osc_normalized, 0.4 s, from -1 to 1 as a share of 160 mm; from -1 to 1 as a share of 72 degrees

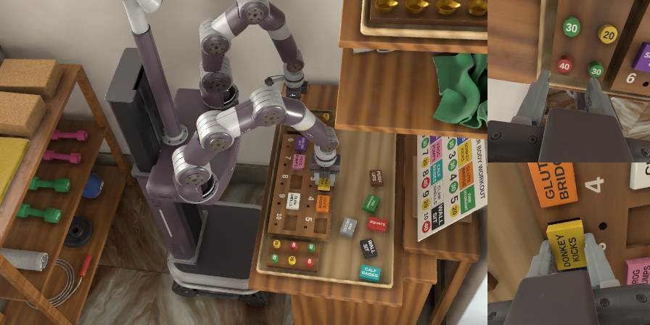R 444 -32 834, -1 0 -100, -100 0 1, 39. L 311 257 874, -1 -1 -100, 0 -100 1, 47. Base. Camera 514 -1093 2443, -18 56 -81, 98 17 -10

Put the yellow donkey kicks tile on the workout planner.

[0.006, 0.003, -0.025, 0.000, 0.001, -0.008, 0.38, 0.000, 0.000, 0.000, 0.000, 0.000, 0.000, 0.01, 0.000, 0.000, 0.000]
